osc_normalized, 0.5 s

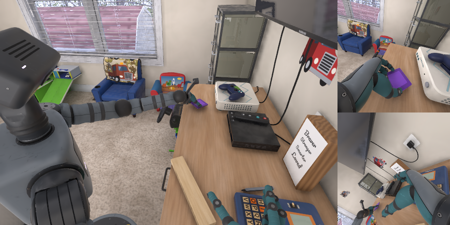R 372 -372 205, 54 84 0, 84 -54 7, 96, tips 15 -12 123, 21 106 124, 4 106 125, -13 107 122, -28 104 102. L 738 138 37, 70 -20 -69, -29 -96 -1, 38, tips 15 -11 125, 15 -83 126, 6 -45 63, -10 -42 56, -22 -41 51. Camera 153 -441 548, 45 67 -58, 82 -57 -2

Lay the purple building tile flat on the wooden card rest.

[0.000, 0.000, 0.000, 0.000, 0.000, 0.000, -1.00, 0.000, 0.000, 0.000, 0.000, 0.000, 0.000, 0.000, 0.000, 0.000, 0.000, 0.000, 0.000, 0.000, 0.000, 0.000, -0.026, -0.025, 0.032, 0.001, 0.001, -0.007, 0.52, 0.000, 0.000, 0.000, 0.000, 0.000, 0.000, 0.000, 0.000, 0.000, 0.000, 0.000, 0.000, 0.000, 0.000, 0.000]
